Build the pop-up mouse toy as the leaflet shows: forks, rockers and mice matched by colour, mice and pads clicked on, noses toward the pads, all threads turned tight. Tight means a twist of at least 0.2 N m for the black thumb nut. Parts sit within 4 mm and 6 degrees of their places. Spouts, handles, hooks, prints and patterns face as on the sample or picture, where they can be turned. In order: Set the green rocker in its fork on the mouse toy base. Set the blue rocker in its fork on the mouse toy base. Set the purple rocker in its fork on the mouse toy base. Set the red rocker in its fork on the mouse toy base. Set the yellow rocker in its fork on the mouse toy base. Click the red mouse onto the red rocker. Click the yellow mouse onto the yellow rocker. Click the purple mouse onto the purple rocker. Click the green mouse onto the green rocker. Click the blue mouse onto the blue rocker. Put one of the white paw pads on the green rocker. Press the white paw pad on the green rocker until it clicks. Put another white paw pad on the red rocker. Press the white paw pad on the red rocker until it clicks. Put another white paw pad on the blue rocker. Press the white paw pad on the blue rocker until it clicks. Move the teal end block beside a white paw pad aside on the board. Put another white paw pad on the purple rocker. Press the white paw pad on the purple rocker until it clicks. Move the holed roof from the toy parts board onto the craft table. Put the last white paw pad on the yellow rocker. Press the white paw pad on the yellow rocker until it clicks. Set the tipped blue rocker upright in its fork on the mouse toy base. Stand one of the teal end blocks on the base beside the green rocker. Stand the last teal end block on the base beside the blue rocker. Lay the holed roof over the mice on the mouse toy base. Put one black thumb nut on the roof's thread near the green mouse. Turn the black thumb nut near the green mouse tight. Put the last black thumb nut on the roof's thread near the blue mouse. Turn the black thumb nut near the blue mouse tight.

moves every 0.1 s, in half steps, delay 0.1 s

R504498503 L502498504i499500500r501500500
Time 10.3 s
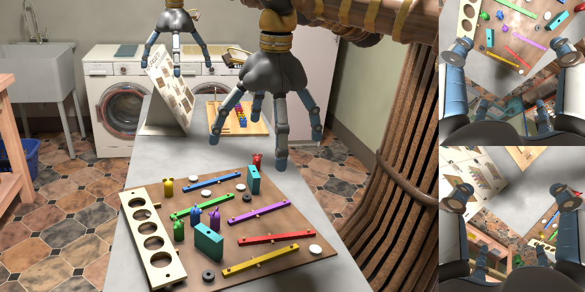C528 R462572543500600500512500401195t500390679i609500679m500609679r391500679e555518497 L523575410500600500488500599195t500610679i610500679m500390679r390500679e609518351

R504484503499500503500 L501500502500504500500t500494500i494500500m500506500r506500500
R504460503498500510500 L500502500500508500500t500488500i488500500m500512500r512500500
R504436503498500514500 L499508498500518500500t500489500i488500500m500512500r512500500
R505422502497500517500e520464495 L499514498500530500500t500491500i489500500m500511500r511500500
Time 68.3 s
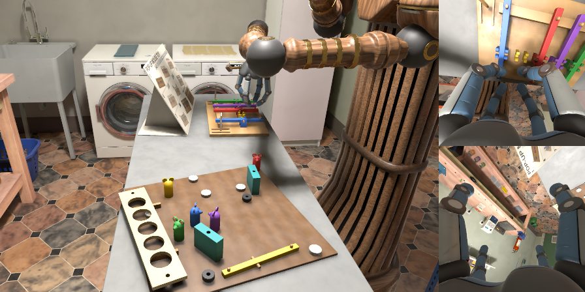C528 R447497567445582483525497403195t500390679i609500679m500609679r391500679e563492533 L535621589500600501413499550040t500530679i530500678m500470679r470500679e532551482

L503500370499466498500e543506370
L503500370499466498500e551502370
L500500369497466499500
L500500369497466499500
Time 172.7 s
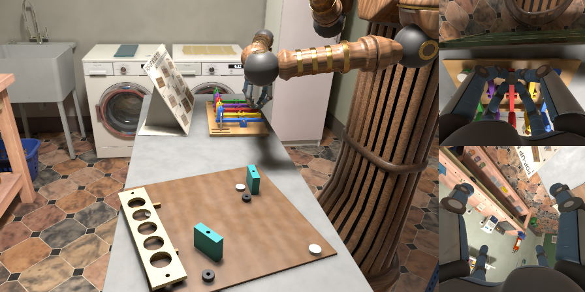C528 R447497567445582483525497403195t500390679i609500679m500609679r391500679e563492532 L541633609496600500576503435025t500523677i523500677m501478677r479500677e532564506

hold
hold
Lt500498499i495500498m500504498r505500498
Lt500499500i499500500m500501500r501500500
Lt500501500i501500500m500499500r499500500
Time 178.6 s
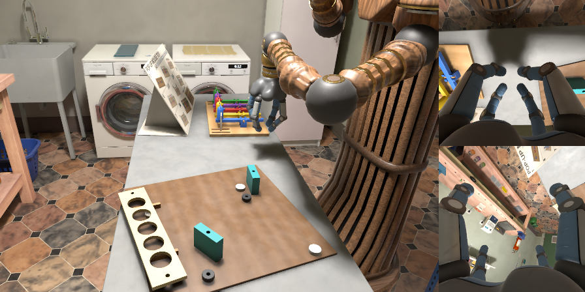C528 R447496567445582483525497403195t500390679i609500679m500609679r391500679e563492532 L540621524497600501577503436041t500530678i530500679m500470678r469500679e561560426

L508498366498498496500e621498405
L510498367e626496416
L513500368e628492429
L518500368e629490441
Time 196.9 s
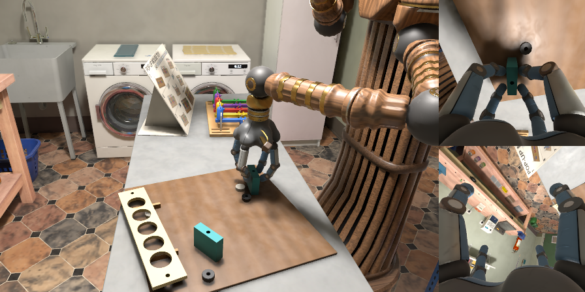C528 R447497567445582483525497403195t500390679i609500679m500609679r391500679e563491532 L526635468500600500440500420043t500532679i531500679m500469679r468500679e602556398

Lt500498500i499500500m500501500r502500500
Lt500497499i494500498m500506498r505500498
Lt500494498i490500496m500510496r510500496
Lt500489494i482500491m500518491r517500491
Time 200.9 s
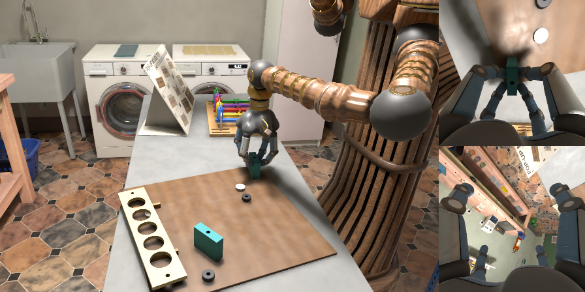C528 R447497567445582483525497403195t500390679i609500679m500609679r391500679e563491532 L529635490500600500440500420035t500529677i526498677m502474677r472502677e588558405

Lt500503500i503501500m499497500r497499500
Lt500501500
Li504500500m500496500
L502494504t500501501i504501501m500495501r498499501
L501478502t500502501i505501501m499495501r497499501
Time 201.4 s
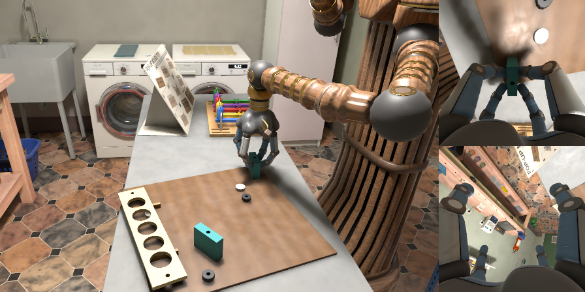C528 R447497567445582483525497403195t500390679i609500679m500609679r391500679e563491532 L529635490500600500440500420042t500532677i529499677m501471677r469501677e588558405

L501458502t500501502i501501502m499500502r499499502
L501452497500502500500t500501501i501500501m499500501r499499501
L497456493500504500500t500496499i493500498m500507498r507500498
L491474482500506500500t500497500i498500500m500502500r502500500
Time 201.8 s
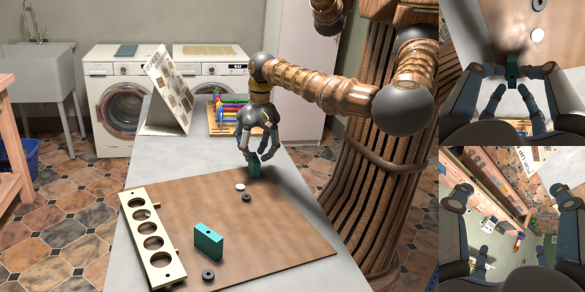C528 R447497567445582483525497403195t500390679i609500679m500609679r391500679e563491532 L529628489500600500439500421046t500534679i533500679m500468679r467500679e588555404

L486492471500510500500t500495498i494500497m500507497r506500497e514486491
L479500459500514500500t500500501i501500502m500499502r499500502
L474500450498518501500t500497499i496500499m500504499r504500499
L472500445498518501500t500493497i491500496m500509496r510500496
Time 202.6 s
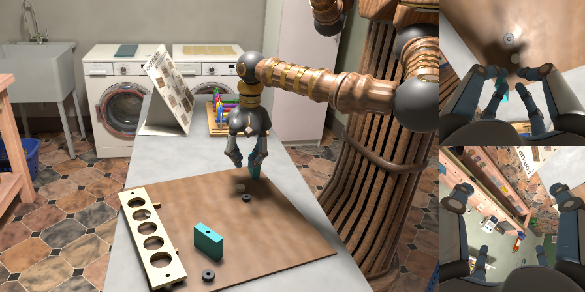C528 R447497567445582483525497403195t500390679i609500679m500609679r391500679e563491532 L519626470500600501423501436036t500529678i527500678m500473678r473500678e596551400

L492536484498506501500
L497544493e499522503
L500542500e497520504
L502526504e497518504
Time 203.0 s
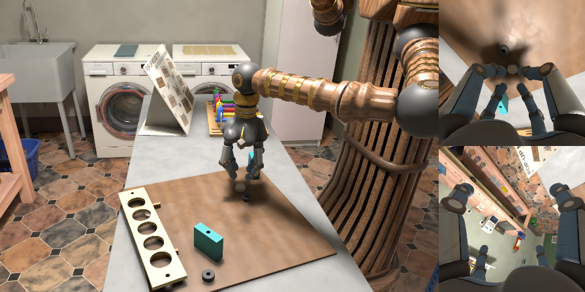C528 R447497567445582483525497403195t500390679i609500679m500609679r391500679e563491532 L517633466500600500420500440041t500531679i530500679m500470679r470500679e597554400

Le500508500
L501498502
hold
hold
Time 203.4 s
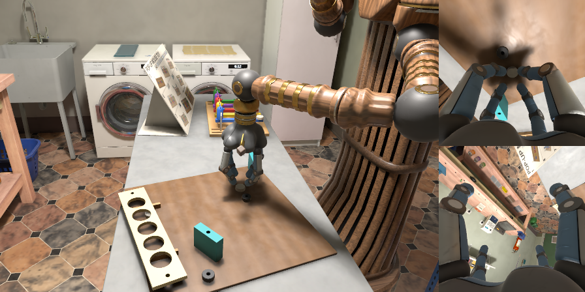C528 R447497567445582483525497403195t500390679i609500679m500609679r391500679e563491532 L517636466500600500420500440041t500531679i530500679m500470679r470500679e597556400

L501506502
L501516502
L501526502
L501534502t500496500i497500500m500503500r503500500
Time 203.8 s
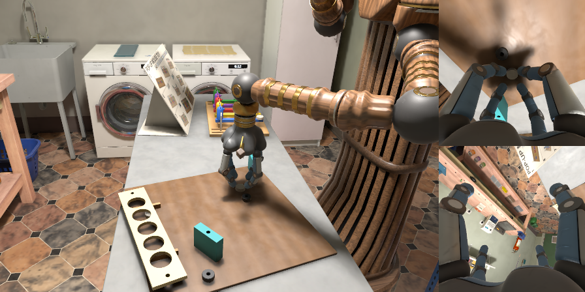C528 R447497567445582483525497403195t500390679i609500679m500609679r391500679e563491532 L517639466500600500420500440041t500531679i530500679m500470679r470500679e597557400

L501530502t500494500i495500500m500505500r505500500
L501520502i495500500r505500500
L501508502t500496498i495500498m500505498r505500498
Lt500494497i491500496m500509496r509500496
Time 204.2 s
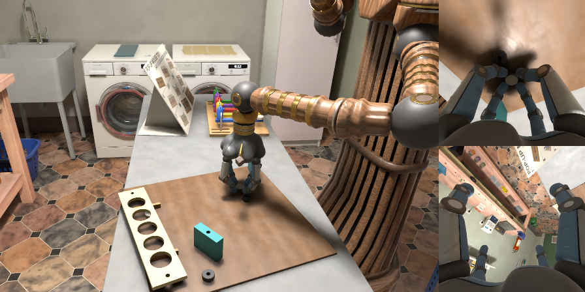C528 R447496567445582483525497403195t500390679i609500679m500609679r391500679e563491532 L516644465500600500420500440031t500525679i526500679m500474679r474500679e597560401

Lt500492496i488500494m500512494r512500494
Li490500496m500510496r510500496
hold
hold
L504480505
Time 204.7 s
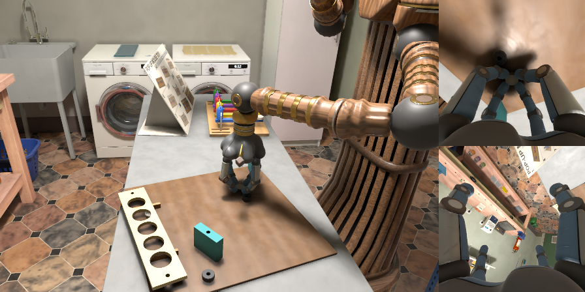C528 R447497567445582483525497403195t500390679i609500679m500609679r391500679e562491532 L516644465500600499420499440025t500523677i522500677m500478677r478500677e597561401

L503452507e495472498
L503418516500496500500e490454498
L506400531500490500500e485450501
L508414549500484500500e473460508
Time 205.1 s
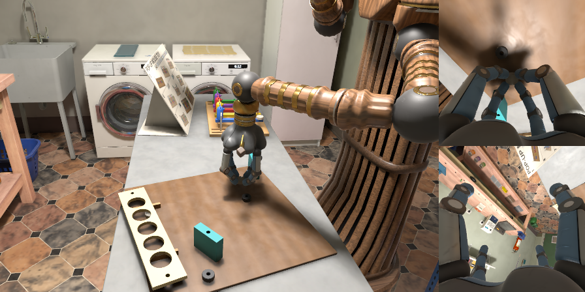C528 R447497566445582483525497403195t500390679i609500679m500609679r391500679e563491532 L517635467500600500421500439025t500523677i522500677m500478677r478500677e596555400

L512442567501480497500
L515470588501474497500
L515488603500468500500
L519498619500462500500e424510549
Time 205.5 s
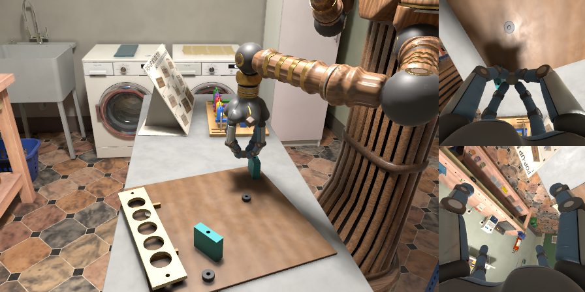C528 R447496567445582483525497403195t500390679i609500679m500609679r391500679e562491532 L519621478500600500429500429025t500523677i522500677m500478677r478500677e588549403

L520498632500458500500e414506558
L522498636500456500500e411510569
L522498636502456499500e412514577
L521498634502456499500e416514584
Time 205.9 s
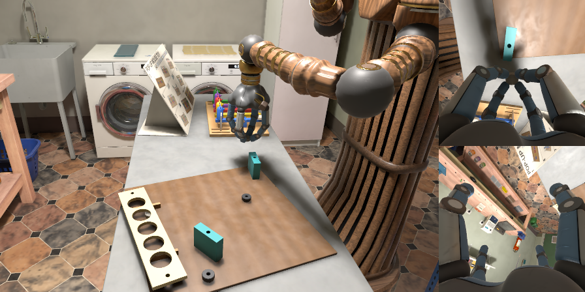C528 R447497567445582483525497403195t500390679i609500679m500609679r391500679e563491532 L523621508500600499458499409025t500523677i522500677m500478677r478500677e570550416

L523498633502458499500e418516594
L521496634502458499500e422512601
L522498636501456502500e426510610
L522498636501456502500e434510613
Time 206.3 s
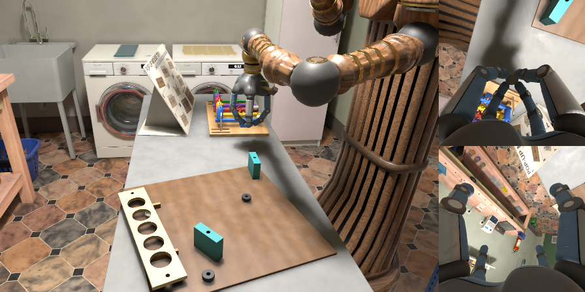C528 R447497567445582483525497403195t500390679i609500679m500609679r391500679e563491532 L528621538501600500489500401025t500523677i522500677m500478677r478500677e551552438

L524498635502456499500e443514618
L523498633502456499500e451512620
L521498634503458501500e460508621
L521498634503458501500e467504624
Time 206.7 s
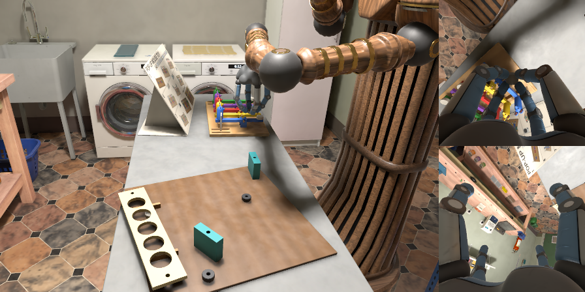C528 R447497567445582483525497403195t500390679i609500679m500609679r391500679e563491532 L532620564501600499519499402025t500523677i522500677m500478677r478500677e537554465

L520498632501456502500
L520496628501458502500
L520496623503460501500
L517498607504464503500e500502599
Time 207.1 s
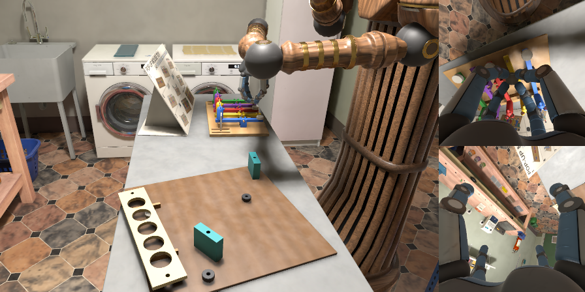C528 R447497567445582483525497403195t500390679i609500679m500609679r391500679e563491532 L536620594501600499550499414025t500523677i522500677m500478677r478500677e531554495

L514498591504470503500e504498584
L511500570503476501500e506500564
L509506551503482501500
L504518531503490501500
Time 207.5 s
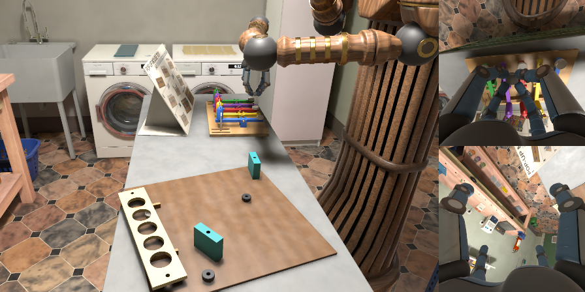C528 R447497567445582483525497403195t500390679i609500679m500609679r391500679e563491532 L540620618501600499572499431025t500523677i522500677m500478677r478500677e532554516

L502528514503494501500
L502520504i492501496
hold
hold
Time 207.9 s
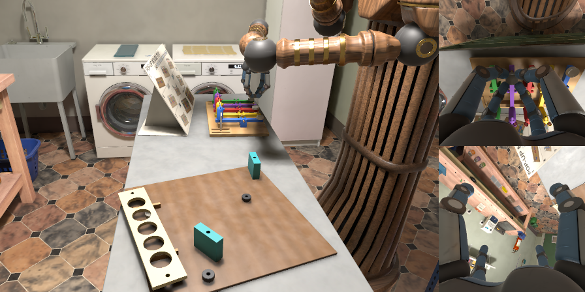C528 R447497567445582483525497403195t500390679i609500679m500609679r391500679e563491532 L541625623501600500576499435025t500523677i522500677m500478677r478500677e533557520

hold
hold
hold
L501498497
L502498495
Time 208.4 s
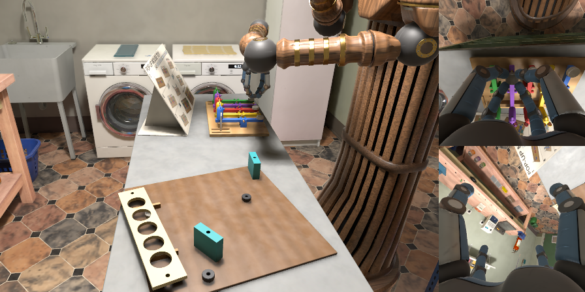C528 R447497567445582483525497403195t500390679i609500679m500609679r391500679e563491532 L541625623500600500576500435025t500523677i522500677m500478677r478500677e533557520

hold
hold
hold
L500510500
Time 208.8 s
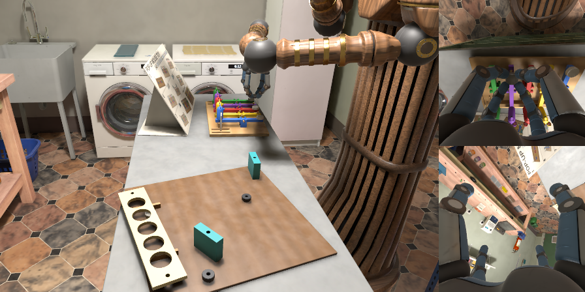C528 R447497567445582483525497403195t500390679i609500679m500609679r391500679e563491532 L540625623500600500576500435025t500523677i522500677m500478677r478500677e533557519

L501524502
L501530502
L500530500e502512499
L502526499
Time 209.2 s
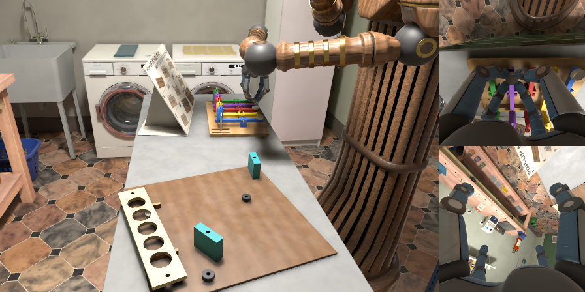C528 R447497567445582483525497403195t500390679i609500679m500609679r391500679e563491532 L540630623500600500576500435025t500523677i522500677m500478677r478500677e533560520

L504516498
L504508498
hold
hold
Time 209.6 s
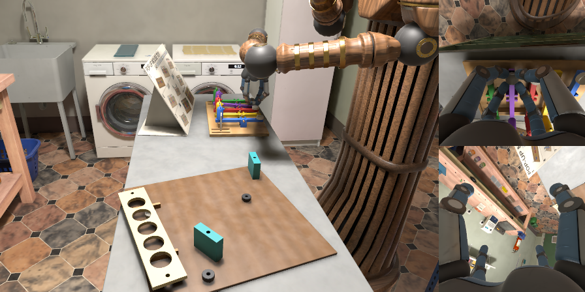C528 R447497567445582483525497403195t500390679i609500679m500609679r391500679e563491532 L540634623500600500576500435025t500523677i522500677m500478677r478500677e533562520

hold
L504498500
hold
L504498500
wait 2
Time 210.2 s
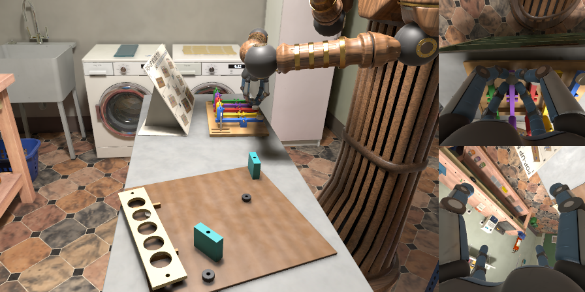C528 R447497567445582483525497403195t500390679i609500679m500609679r391500679e563491532 L540634623500600500576500435025t500523677i522500677m500478677r478500677e533562520

L501498497
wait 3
Lt500497499i496500498m500504498r505500498
Lt500499500i499500500m500501500r501500500
Lt500501500i501500500m500499500r499500500
Lt500502500i502500500m500498500r498500500
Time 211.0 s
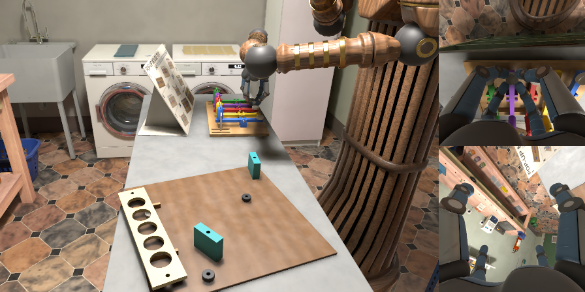C528 R447497567445582483525497403195t500390679i609500679m500609679r391500679e563491532 L540633623500600500576500435026t500523678i523500678m500478678r477500678e533562520

Lt500502499i502500499m500498499r498500499
Lt500502500i502500500m500497500r497500500
Li502500500m500498500r498500500
Lt500502501i503500501m500497501r498500501
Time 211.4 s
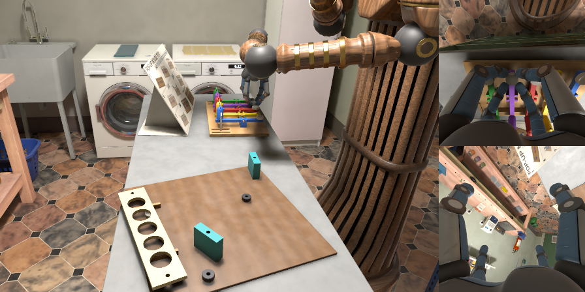C528 R447497567445582483525497403195t500390679i609500679m500609679r391500679e563491532 L540634623500600500576500435031t500526678i525500677m500475677r474500678e533562520

L502494499t500502501i503500501m500497501r498500501
L502486499t500503501i503500501r497500501
L502482499t500496501i497500501m500503501r503500501
L504484498t500495500
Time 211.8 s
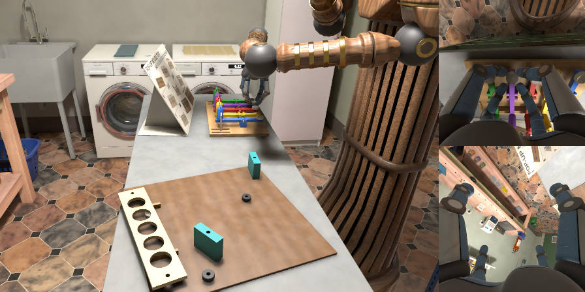C528 R447497567445582483525497403195t500390679i609500679m500609679r391500679e563491532 L540632623500600500576500435036t500528679i528500678m500472678r472500678e533561520

L504486498i495500500r505500500
L504490500t500494500i494500500m500505500r506500500
L504494500t500495500i495500500m500505500r506500500
L505496497t500495500i495500500m500505500r506500500
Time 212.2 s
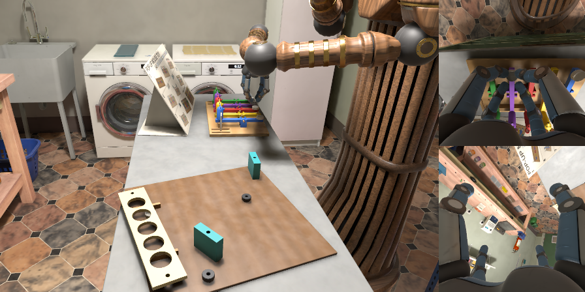C528 R447497567445582483525497403195t500390679i609500679m500609679r391500679e563491532 L541629623500600500576500435024t500521679i522500679m500477679r478500679e533560520

L505498497t500494500i494500500m500506500r506500500
L505502497t500495500i494500500m500506500r506500500
L504506498t500495500i494500500m500506500r506500500
L502510499t500498499i497500499m500504499r503500499
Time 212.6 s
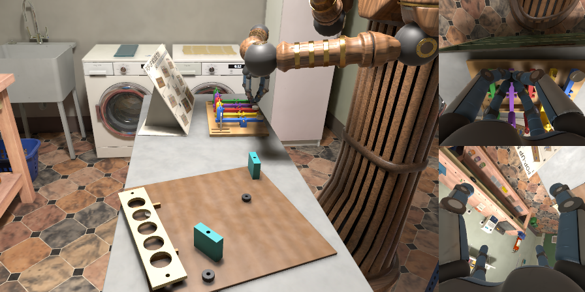C528 R447497567445582483525497403195t500390679i609500679m500609679r391500679e563491532 L541630623500600500576500435011t500514679i516500680m500483679r484500680e533560520

L506512499t500494497i491500495m500509495r509500495
L511514499t500488493i483500490m500516490r517500490
L513516500t500486492i480500488m500519488r520500488e501504502
L513518500t500501501i501500502m500499502r499500501
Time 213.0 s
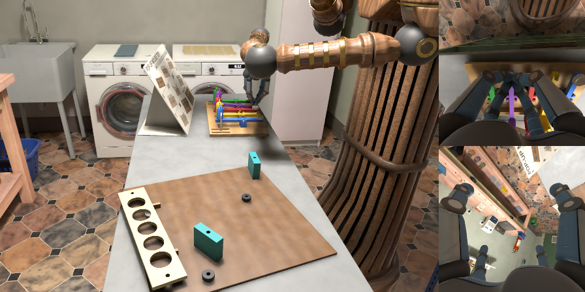C528 R447497567445582483525497403195t500390679i609500679m500609679r391500679e563491532 L542633623500600500576500435002t500510677i511500677m500489677r489500678e533562520

L508518498t500501500i499500500m500500501r501500499
L504518498t500500499m500501499r502500499
L504520498t500500501i500499500m500499501r499500501
L504526498t500500501m500499502
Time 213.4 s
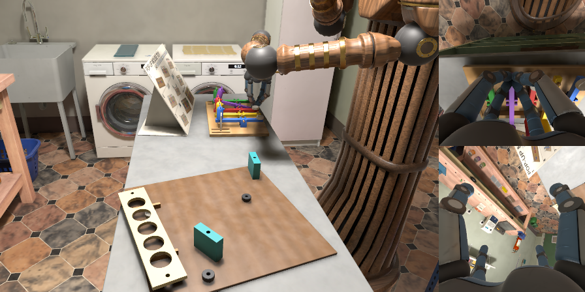C528 R447496567445582483525497403195t500390679i609500679m500609679r391500679e563491532 L543635623500600500576500435004t500512678i512500679m500489677r489500677e534563520

L504528498r498499502
Lm499498503r497498503
hold
Lm499497503
L505528497m499496503r496497503
L505520497
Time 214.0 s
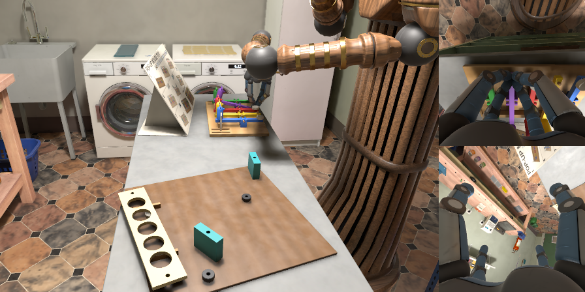C528 R447497567445582483525497403195t500390679i609500679m500609679r391500679e563491532 L543635623499600501576501435004t500513680i514500680m501490677r490501677e534563520

L505506497m499495504r495496504
L499492498
L490480498m500496503
L489466496e496478495
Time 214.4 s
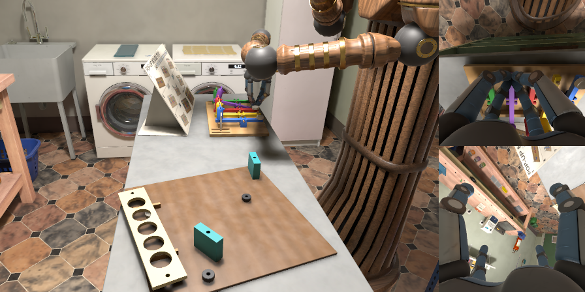C528 R447497567445582483525497403195t500390679i609500679m500609679r391500679e563491532 L543634623500600500576500435007t500513679i513500679m500486681r486499681e534563520

L495454494m500501498r500501499e494470492
L495450485t500505499i504500499m500497497r497502498
L494454472500498500500t500510500i509500500m500491498r492502498
L485466454t500515500i515500500m500486499r486501499
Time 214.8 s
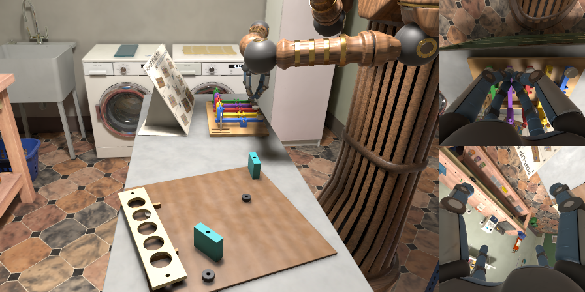C528 R447497567445582483525497403195t500390679i609500679m500609679r391500679e563491532 L540624621500600500576500435010t500515679i514499678m500485679r485499679e532558518

L476484436498496501500t500517500i518501501m500483501r483501500
L469496420t500517499i519501500m500482500r481501500e495498418
L462500401499496498500t500518500i519501500m500481500r481500500e498496397
L457500385499494498500t500518500i519500500m500481500r481500500
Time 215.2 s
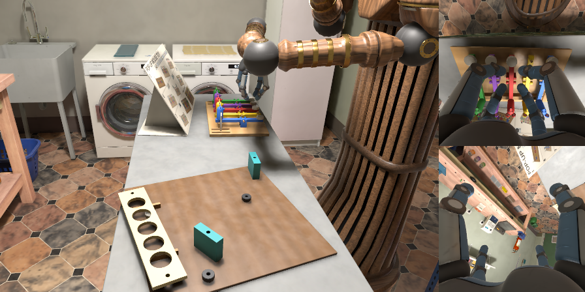C528 R447497567445582483525497403195t500390679i609500679m500609679r391500679e563491532 L534621605500600500578500437049t500535678i534500679m500466679r466500679e531556505

L454500378500494500500t500518500i519500500m500480500r481500500
L452500374500494500500t500518500i519500500m500481500r481500500e520506378
L451498373497492499500t500518500i519500500m500481500r481500500e525498384
L449498374497492499500t500518500i519500500m500481500r481500500e531496388
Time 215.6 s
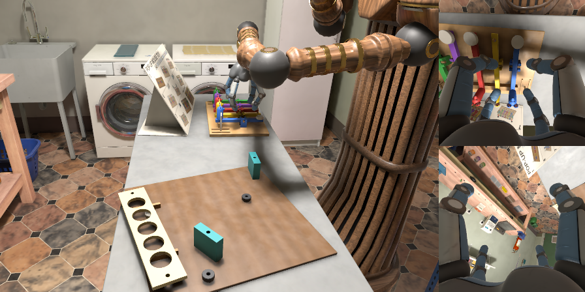C528 R447497567445582483525497403195t500390679i609500679m500609679r391500679e563491532 L523621578500600501581501441095t500558679i556500679m500443679r444500679e534557478

L450500375498494501500i514500500m500486500r486500500e538498392
L450500375498494501500e542500401
L450498375497494499500e546500405
L450498375497494499500e546494414
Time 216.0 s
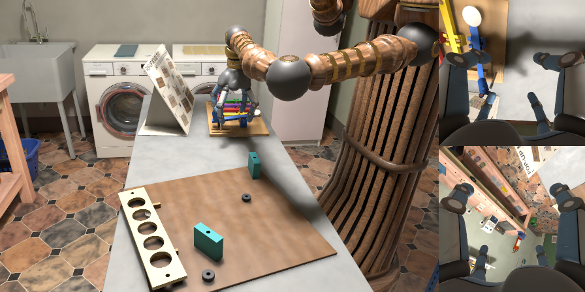C528 R447496567445582483525497403195t500390679i609500679m500609679r391500679e563491532 L513621553500600501583501445125t500573679i572500679m500428679r428500679e542556453

L450500375498492501500e548496420
L450498375498492501500e548496429
L450498375498494501500e546496438
L450498375498494501500e546494443
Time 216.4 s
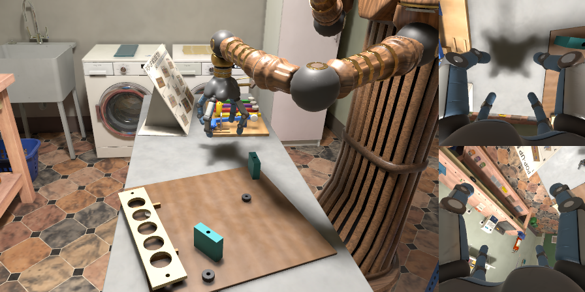C528 R447496567445582483525497403195t500390679i609500679m500609679r391500679e563491532 L500621521500600501586500449126t500573679i573500679m500427679r427500679e553555435

L451498377498492501500e541494452
L451498377498492501500e537498461
L448498376498494501500e533498467
L448498376498494501500e526494475
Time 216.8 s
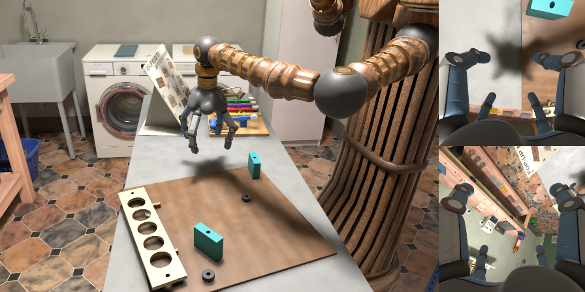C528 R447496567445582483525497403195t500390679i609500679m500609679r391500679e563491532 L489621493500600501589500454126t500573679i573500679m500427679r427500679e563554423

L451498377498494501500e523492478
L451498377498494501500e514496487
L449498378498492501500e508498494
L449498378497492504500e499492498
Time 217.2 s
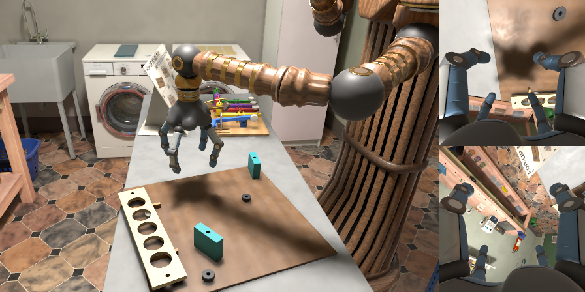C528 R447497567445582483525497403195t500390679i609500679m500609679r391500679e563491532 L478621468501600501590500457126t500573679i573500679m500427679r427500679e569553417

L449498378497494504500e493490503
L450496380498494501500e483494515
L450494384498494501500e478494524
L456498397497494504500e471498527
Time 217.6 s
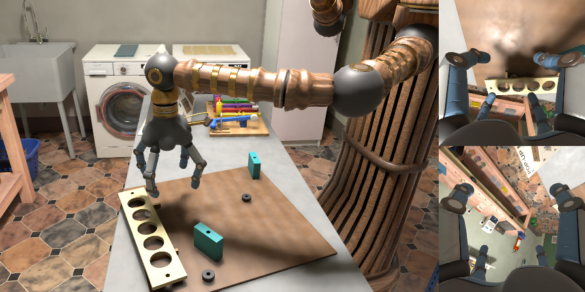C528 R447496567445582483525497403195t500390679i609500679m500609679r391500679e563491532 L466621436501600501593499462126t500573679i573500679m500427679r427500679e569551417

L463498411496494502500e467498533
L469508430496496502500e462500536
L476528449496496502500
L485544467
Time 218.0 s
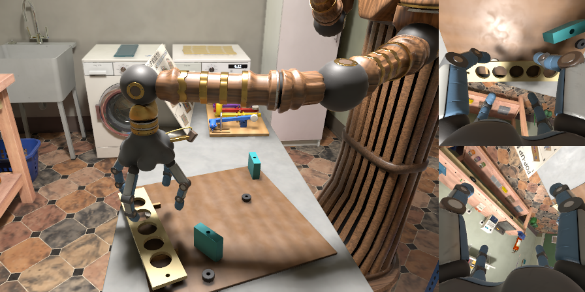C528 R447497567445582483525497403195t500390679i609500679m500609679r391500679e563491532 L458623417501600501594500466126t500573679i573500679m500427679r427500679e563550423

L491550485
L496538497
hold
hold
